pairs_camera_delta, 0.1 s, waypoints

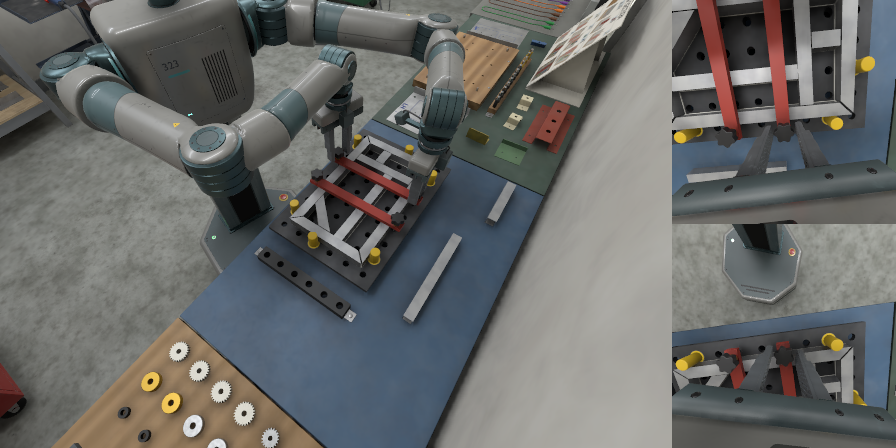R 8 -204 901, 2 53 85, 79 -53 31, 42. L 210 -82 821, 2 53 85, 54 -72 44, 42. Base. Camera 755, -2 -53 -85

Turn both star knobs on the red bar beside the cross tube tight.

R: position x=+0 y=+0 z=+0 rotation rx=-0.5 ry=-12.3 rz=-19.5 | L: position x=+0 y=+0 z=+0 rotation rx=-0.4 ry=-12.5 rz=-19.8 | base forward=+1 left=-1 turn_left=+0.0
